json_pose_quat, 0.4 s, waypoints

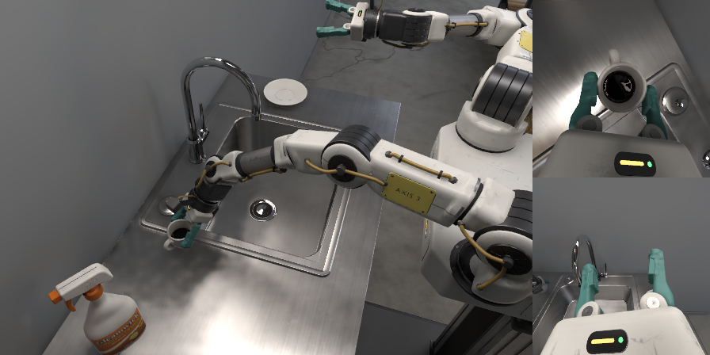R 463 -282 423, 100 -3 -7, 0 -95 30, 72. L 676 150 72, 44 42 -80, 69 -72 0, 62. Camera 309 633 903, 21 -63 -75, -95 -31 0
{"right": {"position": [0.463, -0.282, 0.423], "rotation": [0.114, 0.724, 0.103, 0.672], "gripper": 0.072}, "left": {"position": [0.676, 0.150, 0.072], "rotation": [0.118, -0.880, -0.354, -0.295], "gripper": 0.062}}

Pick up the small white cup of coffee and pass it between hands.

{"right": {"position": [0.463, -0.283, 0.424]}, "left": {"position": [0.648, 0.121, 0.105], "rotation": [0.056, -0.933, -0.166, -0.314], "gripper": 0.052}}
